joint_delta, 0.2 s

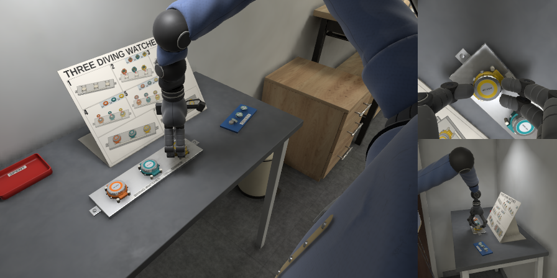R joints 119 34 -119 124 -67 12 42, 628 -142 917, 0 0 -100, -70 72 0, 42, tips 0 -33 159, 15 31 160, -15 31 160. Torso joints 608. Base. Camera 109 281 1511, 51 -56 -65, -74 -68 0

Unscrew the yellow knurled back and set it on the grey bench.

R489504512499489496738500t500500500i500500500m500500500 T501 B500500500
